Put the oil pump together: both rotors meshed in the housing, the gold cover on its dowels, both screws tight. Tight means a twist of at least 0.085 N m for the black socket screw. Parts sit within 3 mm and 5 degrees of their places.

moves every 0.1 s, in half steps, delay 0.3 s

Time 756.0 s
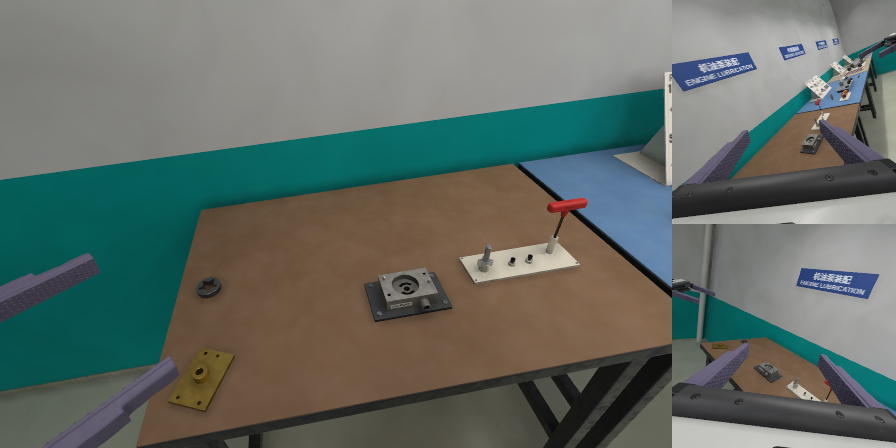C538 R604557297430507572570486570128e651624225 L449557299566507575570530436128e422618217

hold
B504500505
B516500518
B531501536
R498502508 L499502504 B544502551
L498502501 B552503561
R498500501 B555503564
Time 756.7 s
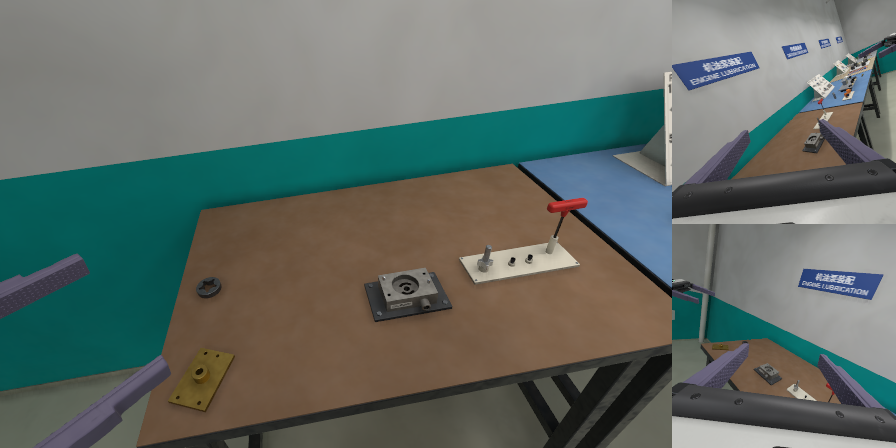C538 R600557303428507569568486572128e651624230 L445556300563507577573530438128e422618217

B553503562
B546503555
B535502543
B522501526
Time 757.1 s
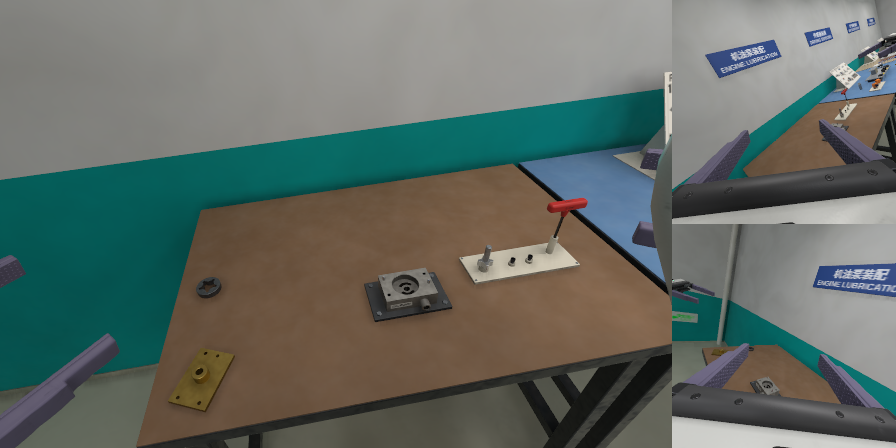C538 R580557335416507555553486583128e644623270 L428557303548507588583530453128e420618218

L502498499
R505498497
L502498499
hold
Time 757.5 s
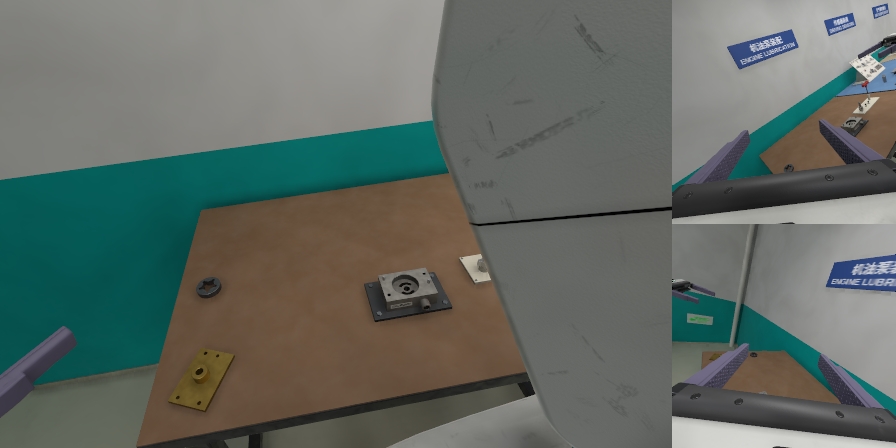C538 R564557353411507545543486589128e633623300 L417557304538507592588530462128e419618218

hold
hold
L499510512496498499460
L499524527492494500460
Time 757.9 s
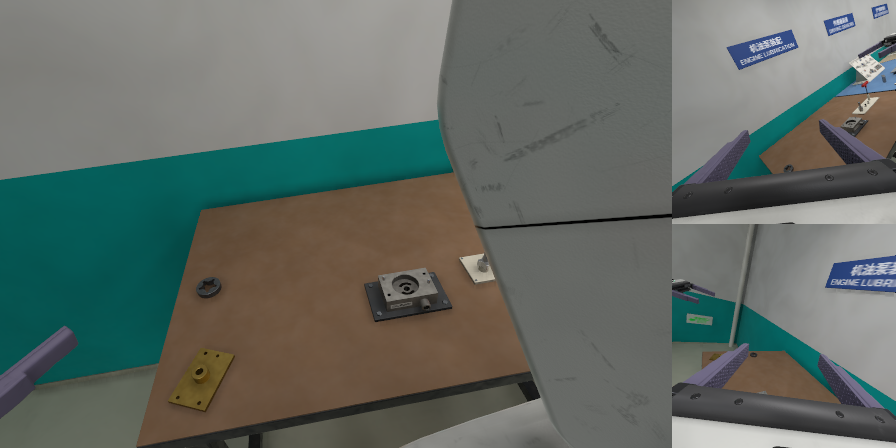C538 R565557352411507545544486589128e633623299 L418557304538507592587530462128e419618218

L500542548484490498460
L497556565478486496460
L497566576474484495467
L498572580474484497500
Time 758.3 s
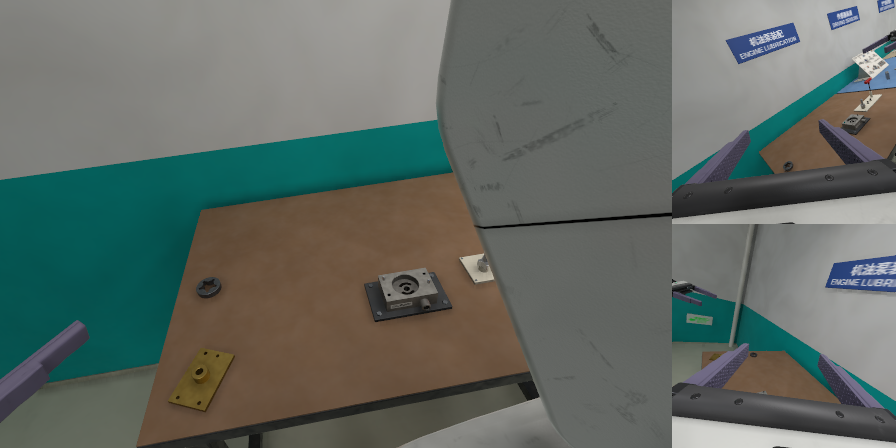C538 R565557352411507545544486589128e633623299 L417559307536510593588529463127e419618217

L497574582472482497500
L497574582472482497500
L499572582472482495500
L498568578474482495500
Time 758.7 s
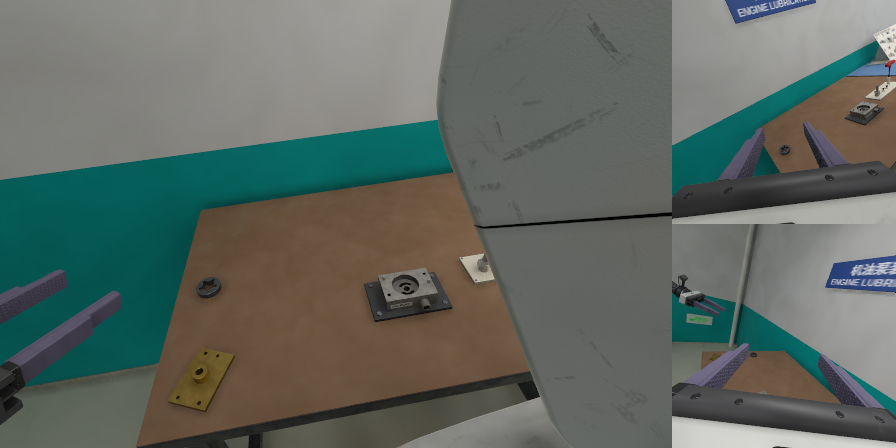C538 R565557352411507545544486589128e633623300 L417575325525528592593519469072e416613215

L497552559480486497500
L493536535488490499500e489490532
L493528527492492500500e514556564
L499526529492494500500e527578586
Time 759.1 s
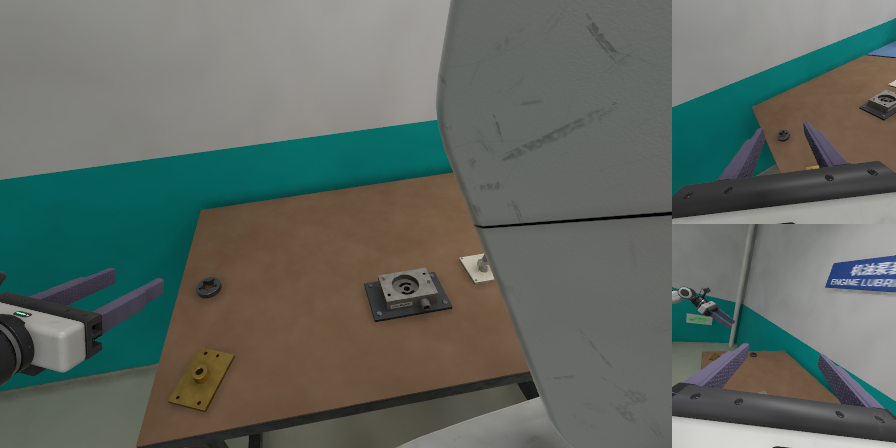C538 R565557352411507545544486589128e633623300 L417590342515546587597510477072e407600218

L502524532490494499500e530562584
L501532537488492499500e534552590
L497552557480486497500e549552614
L499568574474484495500e561542632
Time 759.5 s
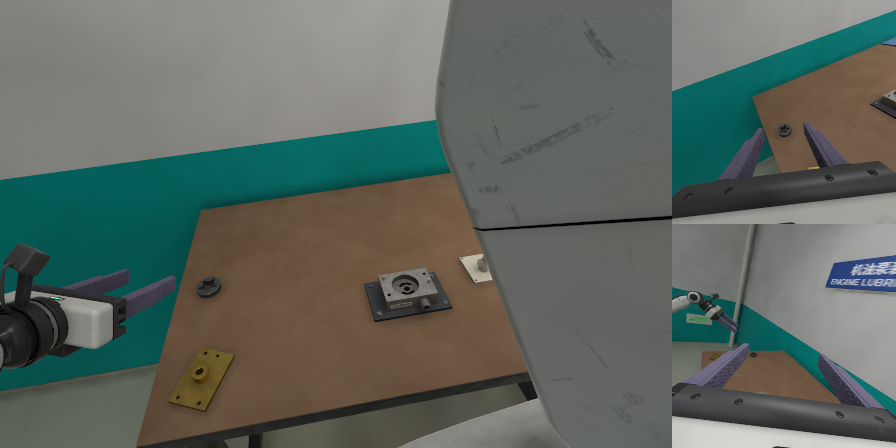C538 R565557352411507545544486589128e633623300 L416596349511552584598508482072e408606230

L502570581472482497500e563522624
L500570579472482497500e558506610
L499570576474482497500e564498604
L497570576474482497500e571492599
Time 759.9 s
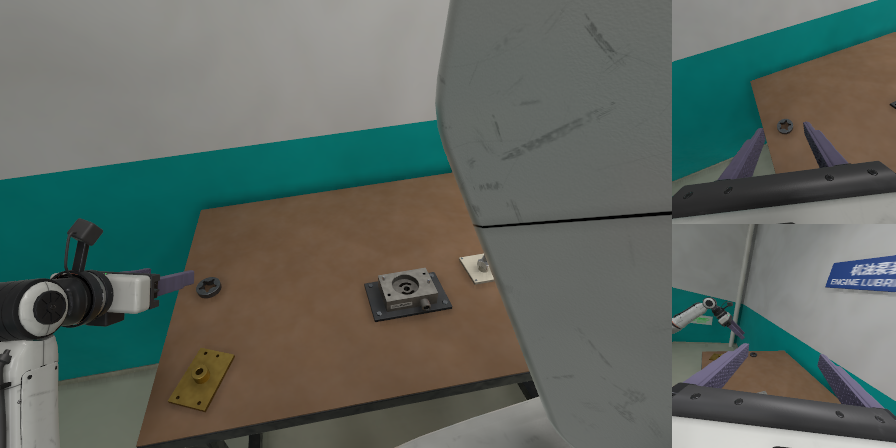C538 R565557352411507545544486589128e633623300 L416608362505565576599503490072e418616254

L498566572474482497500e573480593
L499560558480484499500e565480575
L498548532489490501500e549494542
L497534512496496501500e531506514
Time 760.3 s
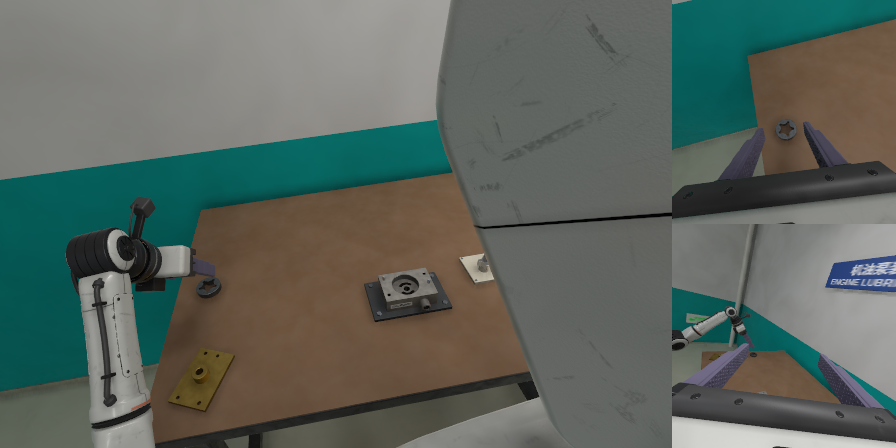C538 R565557352411507545544486589128e633623300 L416623379499579561600500502072e433616278

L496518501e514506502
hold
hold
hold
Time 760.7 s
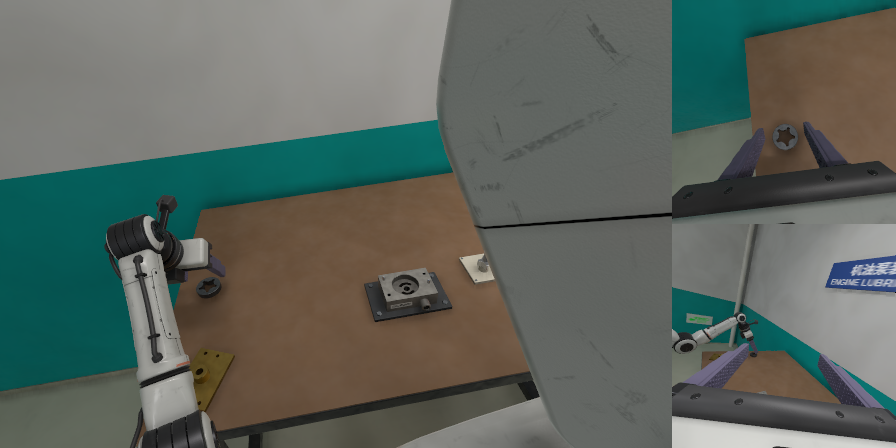C538 R565557352411507545544486589128e633623300 L417632385496584554600500508072e443613289

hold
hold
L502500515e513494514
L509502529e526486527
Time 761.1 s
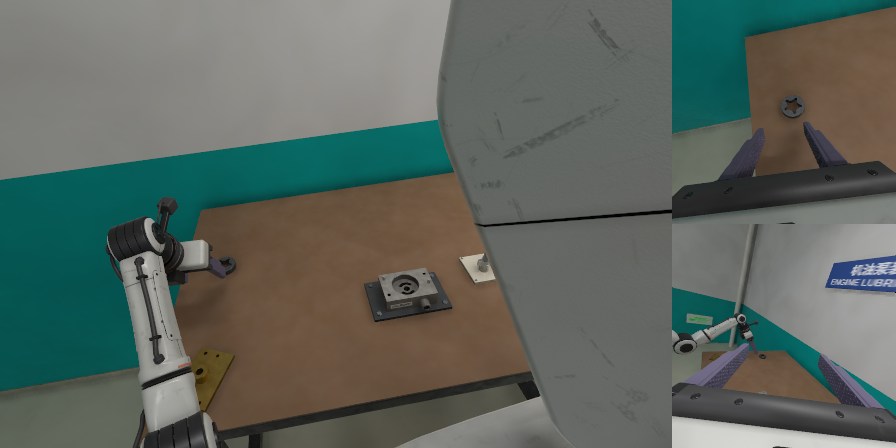C538 R565557352411507545544486589128e633623299 L417632385496584554600500508072e444614289

L514502535e531482531
L510500532e528482526
L507500520e519488515
hold
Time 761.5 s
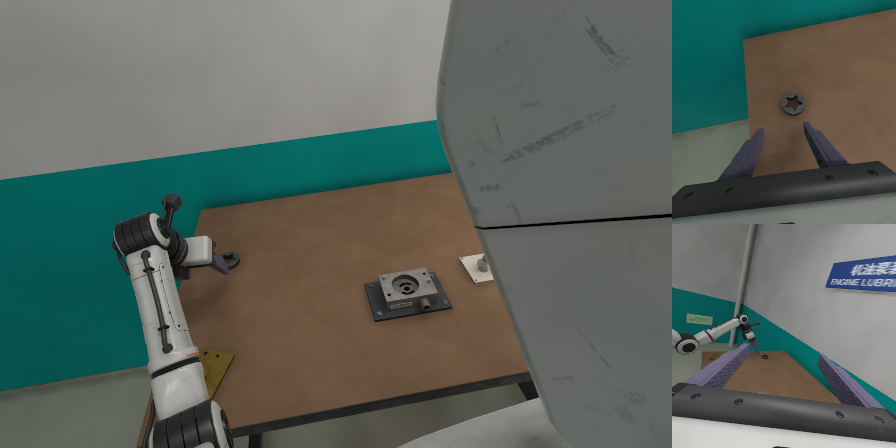C538 R565557352411507545544486589128e633623300 L418633389496584554600500508072e447612291

hold
hold
hold
L505496514502500501500
L508492531504500499500
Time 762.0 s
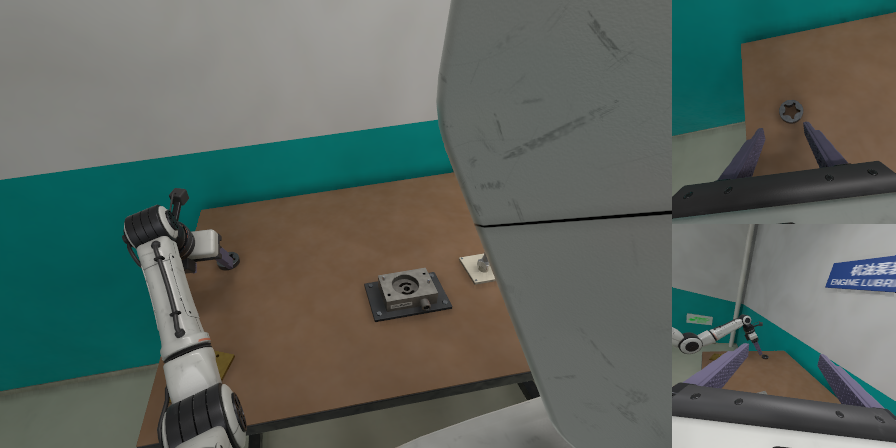C538 R565557352411507545544486589128e633623299 L419633393496584554600500508072e451610295

L515488552506500500500
L517488560506500502500
L515500547506500502500
L508514525
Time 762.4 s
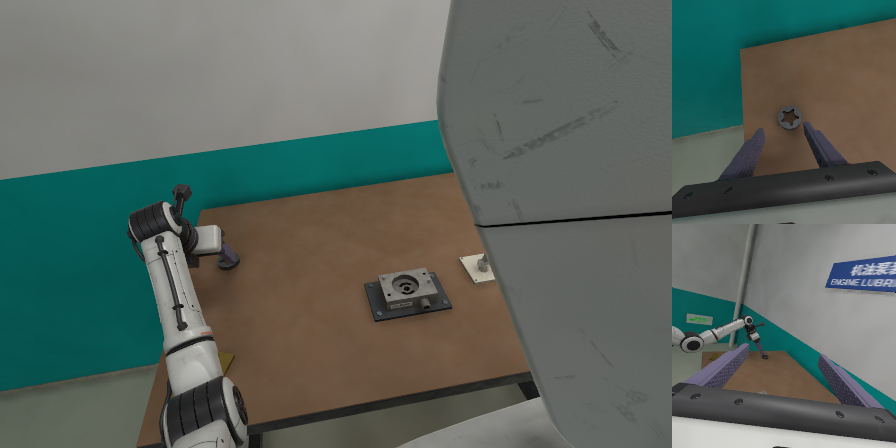C538 R565557352411507545544486589128e633623299 L420632397496583556600499508072e451608297

L502516509
hold
hold
hold
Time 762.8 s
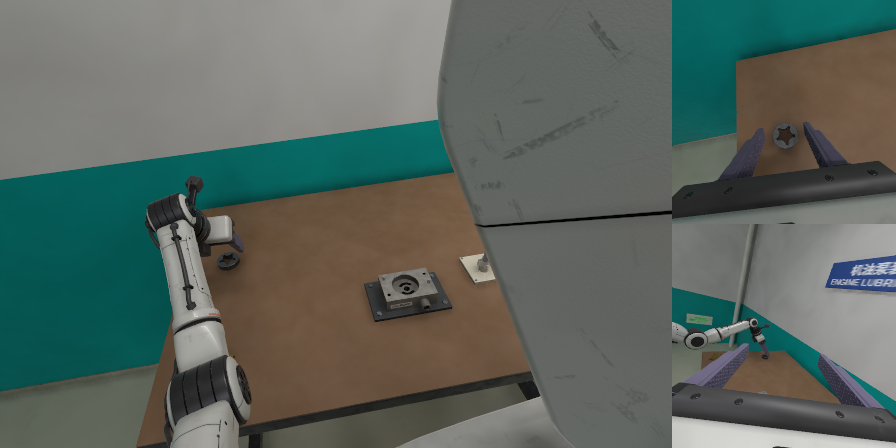C538 R565557352411507545544486589128e633623299 L423633406496581558600500508072e453602301

L500500500
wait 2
L500512506
L499526510500498500500
L498532508
L499530502
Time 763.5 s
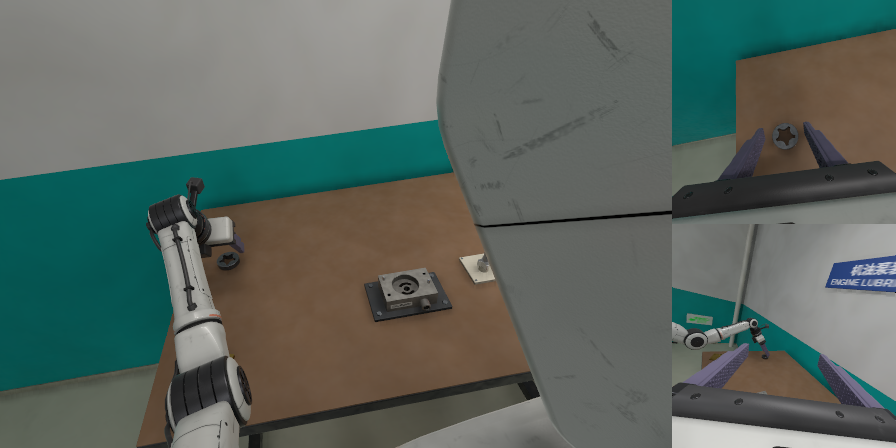C538 R565557352411507545544486589128e633623299 L423633406496581559600500508072e453602300

L500520500
hold
hold
L500498500500500500460
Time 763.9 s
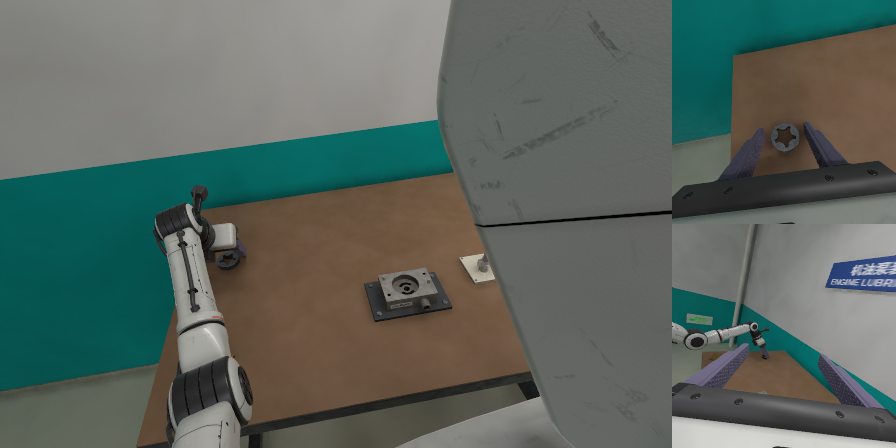C538 R565557352411507545544486589128e633623299 L423639407495581558600500509072e453603300

L500498500500500500460
L500500500500500500460
L500500500
L500500500500500500460
L500500500500500500490
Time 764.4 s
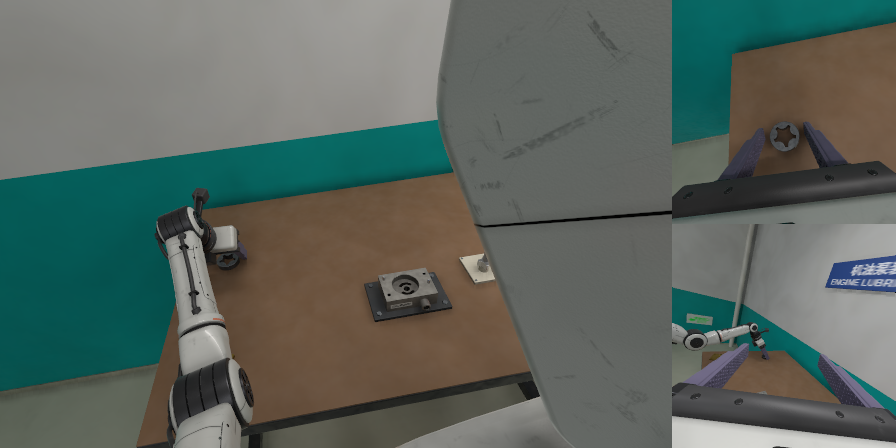C538 R565557352411507545544486589128e633623299 L423640407495581558600500509072e453603300

L500500500500500500490
L500500500500500500490
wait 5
L500486500
L502470499500502500500
L511448497502504501500
L520438493500508500500
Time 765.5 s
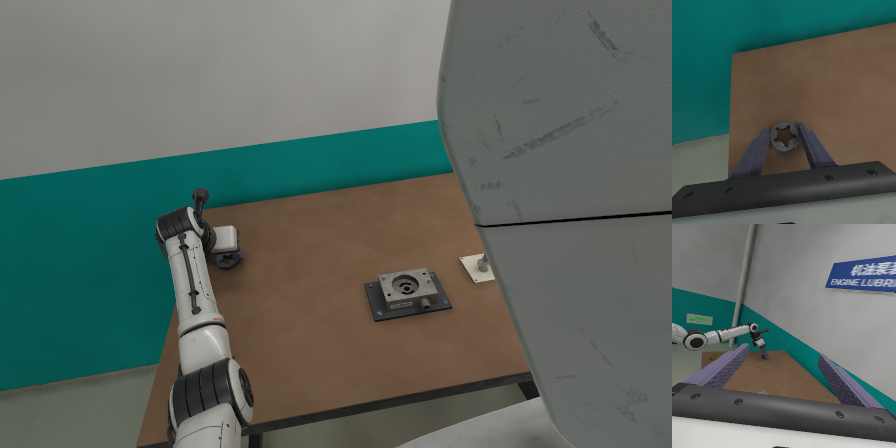C538 R565557352411507545544486589128e633623299 L423640407495581558600500509053e453603300

L524450494500510500500
L522468495500510500500
L513486497
hold
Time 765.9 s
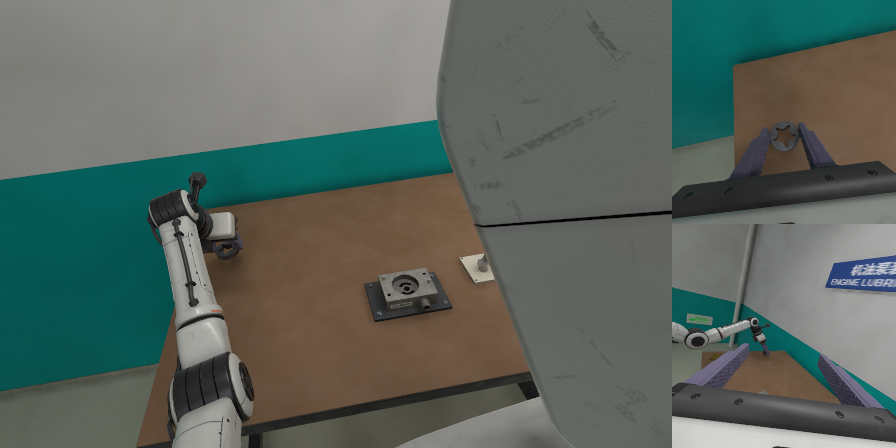C538 R565557352411507545544486589128e633623299 L426629406497581559600500505053e454601301

hold
L500498500
L502498499500502500500
L516492496500508500500
L532486490500514500500
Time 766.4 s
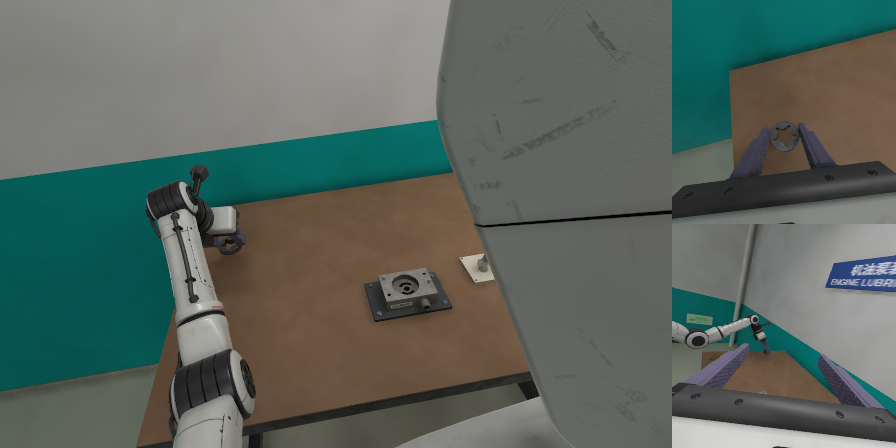C538 R565557352411507545544486589128e633623299 L428626406499581559600500501053e454601302

L555484481500522500500
L574486476500532500500e510522492
L585492475500536500500e512522493
L590494474500538500500e516518494
